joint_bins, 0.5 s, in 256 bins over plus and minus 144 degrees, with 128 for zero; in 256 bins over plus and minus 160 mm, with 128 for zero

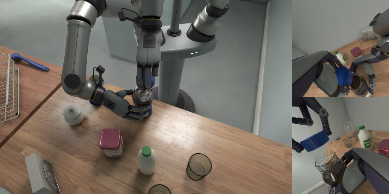R joints 26 44 72 46 73 -46, 512 -282 86, -35 77 -53, 92 38 -6, 74, tips 16 1 137, 26 93 138, 6 90 138, -15 87 134. L joints -57 60 58 -44 57 61, 516 -263 220, 1 0 -100, -98 20 -1, 58, tips 16 -15 137, 26 -89 138, 5 -89 138, -11 -27 71. Camera 928 -320 654, -61 8 -79, 16 99 -2

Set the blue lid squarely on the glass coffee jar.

128 128 128 128 128 128 130 130 164 123 126 109 125 128 120 125 128 130 128 127 130 126 128 129 128 105 128 128 128 128 128 128 128 128 128 128 128 128
